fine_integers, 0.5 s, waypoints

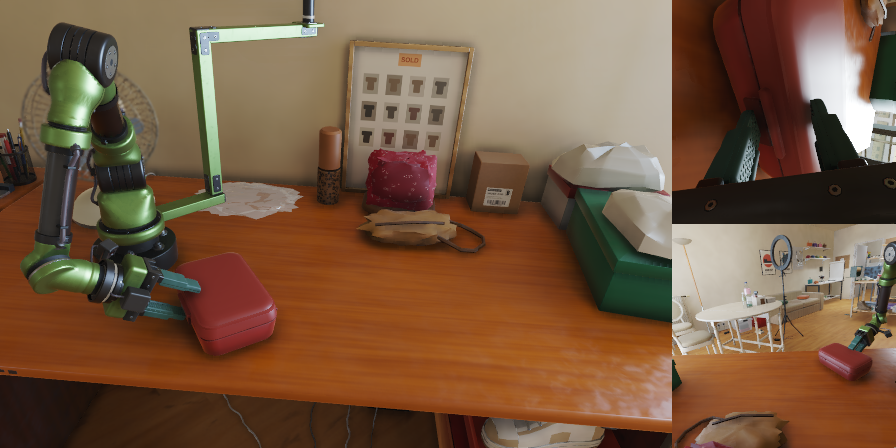R 266 -19 61, 19 81 -55, 12 54 83, 48. Camera 909 -287 590, -62 61 -49, 68 73 5
26582,-1920,6095,2976,26599,14271,4762

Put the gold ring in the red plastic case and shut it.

26161,-3891,8362,2943,26800,13979,6957
